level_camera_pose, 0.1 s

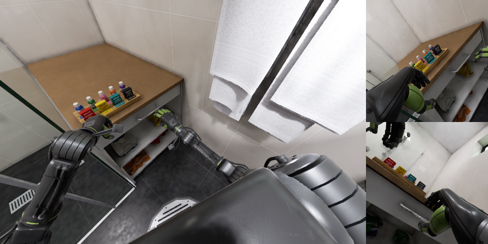R -145 541 475, -67 48 57, -36 -88 31, 44, tips 15 17 124, 21 76 125, 4 76 125, -12 76 122, -27 79 109. L -314 428 310, -6 95 31, 40 31 -86, 41, tips 15 -19 124, 21 -75 126, 4 -75 126, -12 -76 122, -27 -77 109. Base. Head -25 50. Camera 1310, 0 77 64, 100 0 0
R464635369433548557464412531044t500500500i500500500m500500500r500500500l500500500 L422607327494595531540531414041t500500500i500500500m500500500r500500500l500500500 B500500500 E500500

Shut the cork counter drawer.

R470633364434550556462413533044i500501500m500501499 Lt500500501 E499500
